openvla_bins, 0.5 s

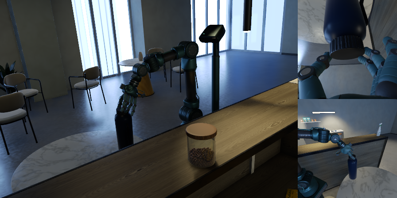R -158 52 1478, -43 90 1, 48 24 -84, 61, tips 0 -43 144, 35 77 145, 12 40 147, -12 32 146, -35 77 145. Camera 1671, -8 -94 -32

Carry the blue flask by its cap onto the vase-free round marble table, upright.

105 174 204 131 158 138 92 128 128 128 128 128 128 128 128 128 128 128 128 128 128 128
